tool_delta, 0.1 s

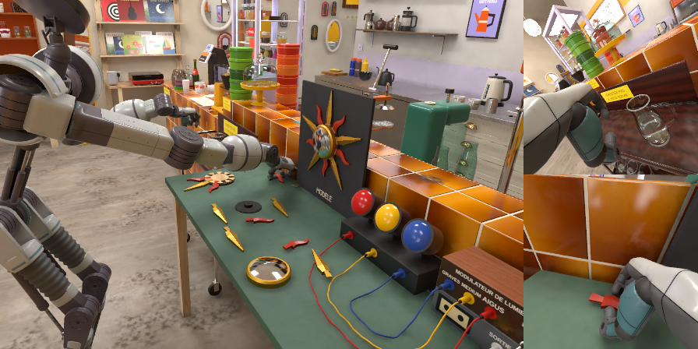R 102 706 1702, -12 89 43, 92 -6 38, 18, tips 25 31 133, 25 85 136, 9 54 93. L -349 558 1991, 19 93 31, -41 37 -83, 18, tips 24 -31 133, 25 -85 135, 9 -54 93. Base. Camera 707, 1 38 93, 100 -2 0

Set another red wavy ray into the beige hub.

R498500504500500500501t499500501i500500500m500500500 L500499502500500500501t500500500i500500500m500500499 B500500500
